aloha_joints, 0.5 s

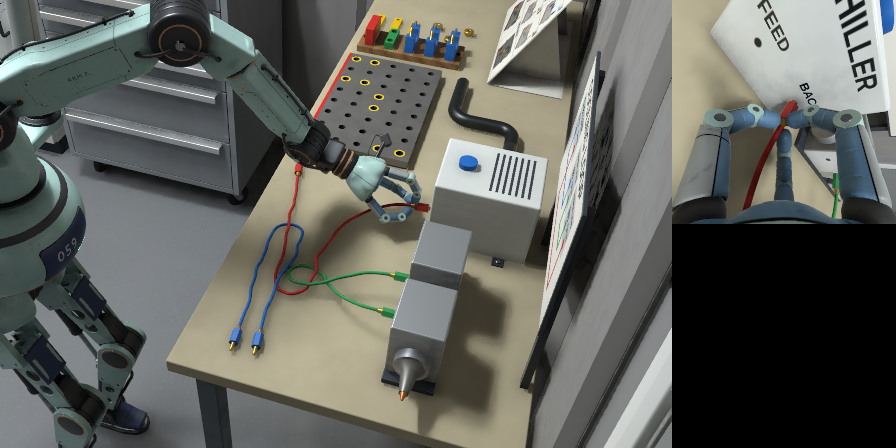R joints -27 56 85 41 -39 35, 718 262 54, 91 1 -41, 21 -87 44, 12, tips 0 -13 133, 11 6 133, -14 8 133. Torso joints 297. Base. Camera 839 -857 1053, -18 70 -69, 96 28 4
[-0.464, 0.983, 1.478, 0.723, -0.677, 0.606, 0.08, 0.000, -0.013, 0.133, 0.011, 0.006, 0.133, -0.014, 0.008, 0.133, 0.297, 0.000, 0.000, 0.000]

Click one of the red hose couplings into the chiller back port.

[-0.464, 0.989, 1.477, 0.719, -0.685, 0.610, 0.00, 0.000, -0.005, 0.131, 0.006, 0.003, 0.129, -0.006, 0.003, 0.130, 0.297, 0.000, 0.000, 0.000]
